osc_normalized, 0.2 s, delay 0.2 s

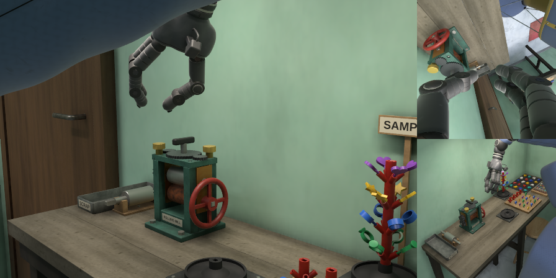R 597 -82 1120, -16 53 -83, -92 23 32, 31, tips 0 -27 176, 15 26 178, -15 26 178. Camera 223 -845 1172, 53 83 -15, 84 -54 -1

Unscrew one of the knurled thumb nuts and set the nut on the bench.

[-0.027, 0.046, -0.010, -0.090, -0.027, 0.023, 0.59, 0.000, 0.000, 0.000, 0.000, 0.000, 0.000, 0.000, 0.000, 0.000]
